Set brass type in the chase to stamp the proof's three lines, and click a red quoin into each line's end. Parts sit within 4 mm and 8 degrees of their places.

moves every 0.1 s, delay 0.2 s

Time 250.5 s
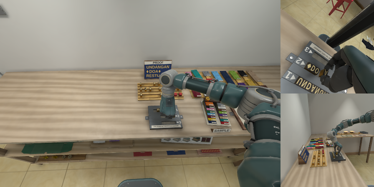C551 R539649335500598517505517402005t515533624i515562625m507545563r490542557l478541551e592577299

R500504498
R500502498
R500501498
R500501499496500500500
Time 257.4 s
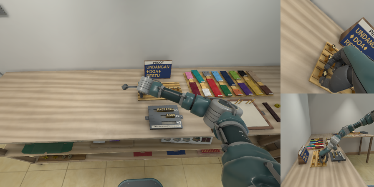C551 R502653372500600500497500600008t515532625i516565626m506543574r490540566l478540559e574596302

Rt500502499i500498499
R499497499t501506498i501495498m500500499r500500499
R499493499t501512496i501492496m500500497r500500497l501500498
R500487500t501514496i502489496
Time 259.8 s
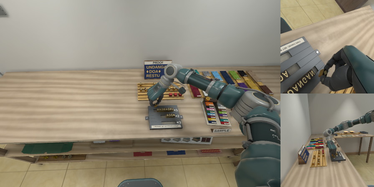C551 R524645347510599506416511447005t515534624i516562625m507546563r490543555l478542551e590581299

R514500482502462498500
R514500483502462498500
R514500483502462498500e500494502
R512501484502465499500e501493502
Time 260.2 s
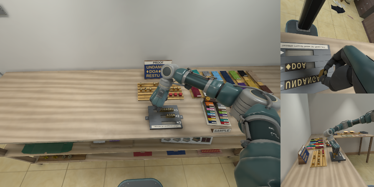C551 R530645340507599514456515411005t515534624i516562625m507546563r490543555l478542551e590580300

R511502486501470499500
R508504490501478499500
R504505493501486500500
R501504496500493500500
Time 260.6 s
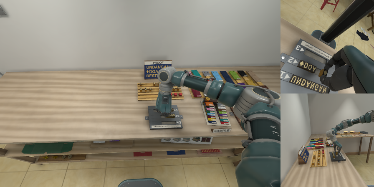C551 R535646335502598518498518402005t515534624i516562625m507546563r490543555l478542551e591578300

hold
hold
hold
R499503498501502501500
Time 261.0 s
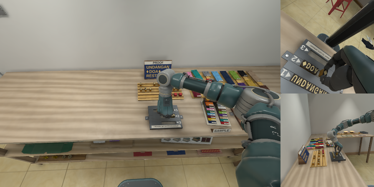C551 R536647334500598518505518402005t515534624i516562625m507546563r490543555l478542551e591578300

R500506498503503502500
R501508498
R500507499
R500506499
R500503499
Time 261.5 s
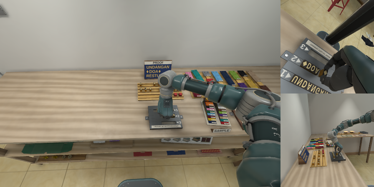C551 R536649334499598520502520402005t515534624i516562625m507546563r490543555l478542551e592579299

R500502498
R500501498
R500501499496500500500
R501502502492500499500
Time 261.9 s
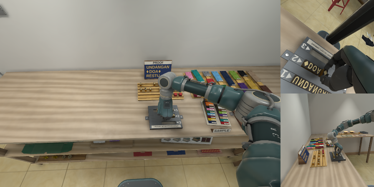C551 R536652334499598520502520402005t515534624i516562625m507546563r490543555l478542551e592580299

R500504504488500499500
R500504504486500499500
R499501503490500500500
hold
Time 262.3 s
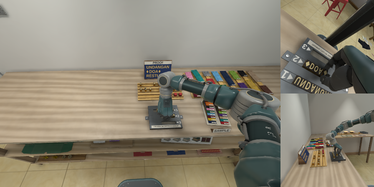C551 R537653335500600507502507400005t515534625i516562625m507546563r490543555l478542551e586582302

hold
hold
R499500499t502509498i501491498
R499501499t500503499i500497499
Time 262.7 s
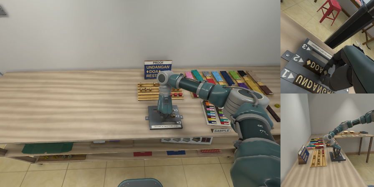C551 R537653335500600501502501400005t515534624i516562625m507546563r490543555l478542551e585582303

Rt500499500i500501500
Ri500501500
R499496499t500498500i500502500
R499492499t500498500i500502500
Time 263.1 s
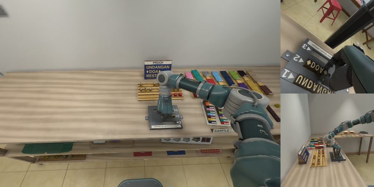C551 R537653335500600501502501400007t515533625i516564625m507546563r490543555l478542551e585582303

R499488499t500496500i500504500
R500486499500501500500t500495500i500502500m500499503r500499502l500499501
R501485502500505500500m500499506r501496504l501497503
R503487505500511499500r500499505l500499504
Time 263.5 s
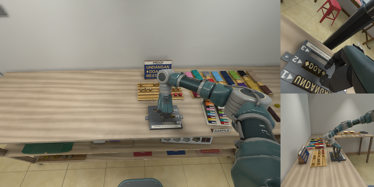C551 R537649335500600501501501400013t515529625i516567626m507545563r490543556l478542551e586581303

R506491511500521499500m500501505r500499503l501499503e507495497
R509496516500531500500m499501503r500500506l501500506e509497495
R512498519500536500500m500500502e511499493
R512499520500538500500m500500502r500499505e512501491
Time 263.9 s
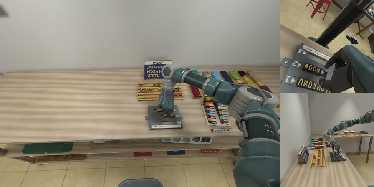C551 R539645340501600501473501404015t515527625i516567626m507545570r490541561l478540555e589579301

R511500520500538500500m500500502r500500502e512502490
R511500519500538500500e513501489
R511500519500538500500m500500502
R511499520501538500500
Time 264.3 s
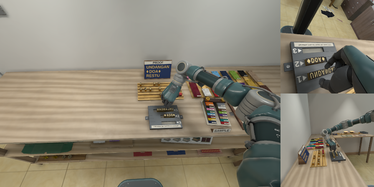C551 R544645349501600500426501433015t515527625i516567626m506545572r490540566l479540559e594579297

R511499520501538500500m500499501
R512499519500538500500m500499501
R512499519500538500500e514498486
R511499520501538500500i499500500e514495486
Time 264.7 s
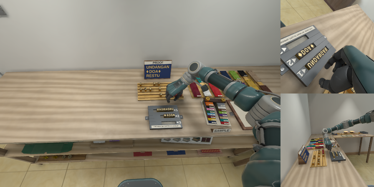C551 R549645357501600500403501475014t515527625i516567626m506544573r490540566l479540559e598579293

R511499520501538500500e513494487
R511500519501539500500
R511500519501539500500
R511499519501538500500
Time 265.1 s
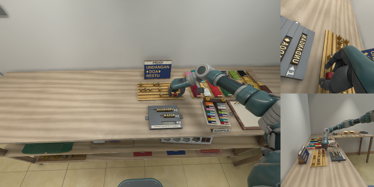C551 R554646365500600499405500531014t515527625i515567626m507544574r490540566l479540559e604578287

R510499519500538500500
R510499519500538500500
R510499519501538500500
R510499519501537500500e496495508
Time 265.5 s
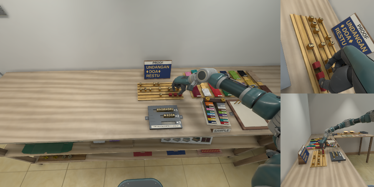C551 R559646374500600500436500576014t515527625i515567626m507544574r490540566l479540559e607575284

R509500518500535500500
R509500516500532499500
R506501511500524499500
R504501507501515499500
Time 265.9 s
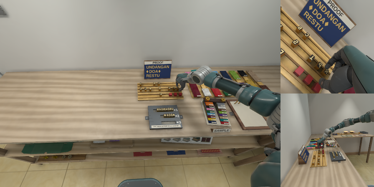C551 R564645382499600500482500598014t515527625i515567626m507544574r490540566l479540559e606573287

R502501502501508500500
R500500500500503500500
R499499499
hold
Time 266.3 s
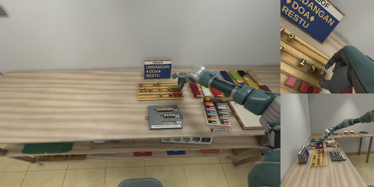C551 R566646385500600501501499600014t515527625i515567626m507544574r490540566l479540559e604575289

hold
hold
hold
R499498498
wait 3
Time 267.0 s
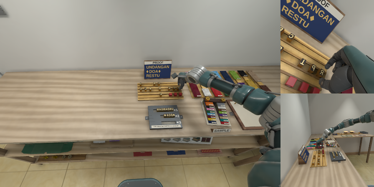C551 R565646385500600501501499600014t515527625i515567626m507544574r490540566l479540559e604575289

R500506503
R500512507501499500500
R500516506
R499514502
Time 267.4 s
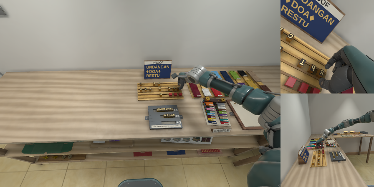C551 R566647386500600501501499600014t515527625i515567626m507544574r490540566l479540559e603576289

R499508499
hold
R499499499
hold
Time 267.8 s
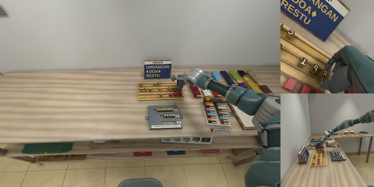C551 R566652388500600501500499600014t515527625i515567626m507544574r490540566l479540559e601578290

Rt500504500i500497500
R499500499t500506500i501494500
hold
R499500498t500506500i501494500
Rt500500499i500494500
Rt500503499i500497499
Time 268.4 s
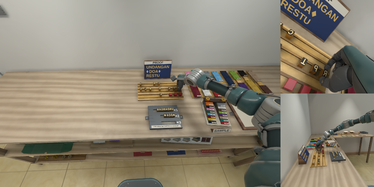C551 R566652388500600501500499600007t515531625i516562626m507544574r490540566l479540559e601578290

R499499499t501507498i501493498m500500499r500500499l500500499
R499496499t501513496i501491496m500500497r500500497l500500497
R499492499t502514496i502490496
R499487499t501513496i502489496m500500497r500500497
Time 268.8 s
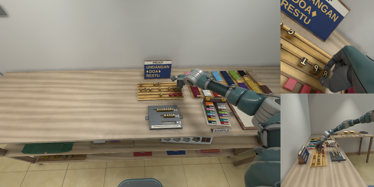C551 R566653387500600501500499600006t515531625i516561626m507544574r490540565l479540559e601578290

R499485498t501512497m500500497r500500497l501501498
R498485493m500500497l501501498
R496488485501500499500m500500497r500500497l501501498
R491492472502500499500m500500497r500500497l500500498e515494484
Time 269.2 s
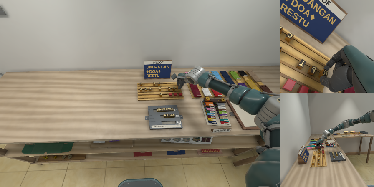C551 R566648387500600502500498600005t515533624i516561625m507544570r490540561l479540556e603576289

R488496460503499500500e519495477
R486498453504499500500m500500497r500501497l500500498e520498472
R486498451504499500500e519497472
R486499451504499500500m500500497l500501498
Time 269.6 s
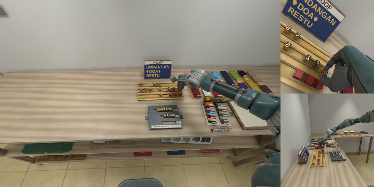C551 R562645375500600505500495600005t515533624i516561625m507544566r490540558l479540553e610575280

R486500451504499500500
R486500451504499500500m500501498r499501499
R486499451504499500500
R486499452504499501500
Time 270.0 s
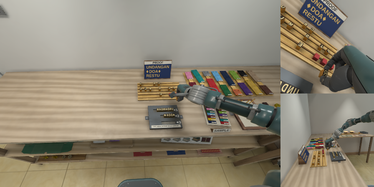C551 R557645357500599511499489599005t515533624i516561625m507544564r490541557l478541551e615574272

R486500453503499501500
R487501456503499500500
R488503461503499500500
R492505471
